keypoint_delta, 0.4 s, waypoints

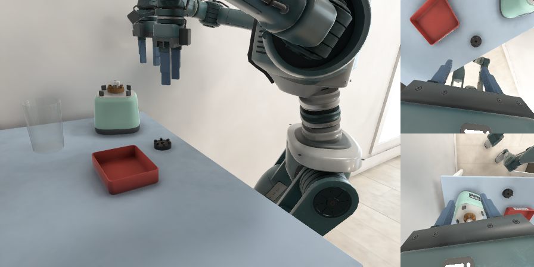R -161 118 936, 1 100 0, 73 0 -68, 60. L -66 123 686, 1 100 0, 20 0 98, 67. Base. Camera 330, 2 37 93, 100 -4 0

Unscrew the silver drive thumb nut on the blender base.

R410505426499500498499500498 L500500499500501499500500499 B500500500
